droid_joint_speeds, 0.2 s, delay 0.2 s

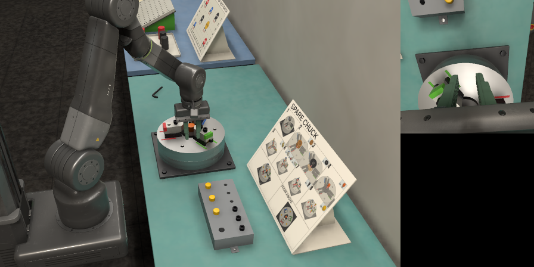R joints -40 34 99 0 46 131, 431 228 165, 0 1 -100, -100 3 0, 28. Torso joints 509. Base. Camera 195 -969 1051, 17 79 -59, 98 -22 0

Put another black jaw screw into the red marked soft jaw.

[0.64, 0.08, 0.06, 0.01, -0.14, -1.30, 0.75, 0.000, 0.000, 0.000, 0.00]
